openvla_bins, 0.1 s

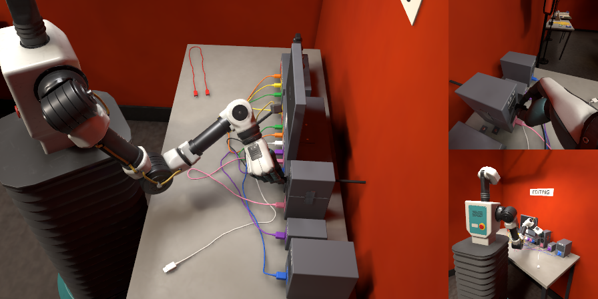R 162 80 1183, 57 56 60, -3 74 -67, 2, tips 16 35 124, 16 59 125, 7 45 63, -10 43 56, -22 41 51. Base. Camera 1089, 0 -68 -73

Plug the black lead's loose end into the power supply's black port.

128 128 128 130 130 128 0 128 129 128 128 127 128 128 128 128 128 128 128 128 128 128 128 128 128
